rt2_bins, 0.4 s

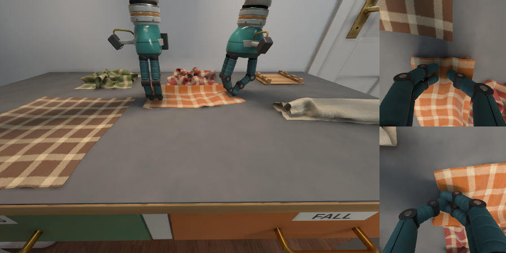R 564 -127 192, -1 6 -100, -23 97 6, 0, tips 0 0 139, 12 4 143, -12 1 142. L 540 91 196, -1 0 -100, 100 6 -1, 13, tips 0 16 145, 12 -15 147, -12 -15 147. Base. Head 0 35. Camera 187 0 330, 82 0 -57, 0 -100 0

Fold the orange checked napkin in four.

0 128 129 128 128 128 128 255 128 130 127 128 124 127 128 125 127 128 128 128 128 128 128 227 128 128 128 128 128 128 128 128 128 128 128 128 128 128
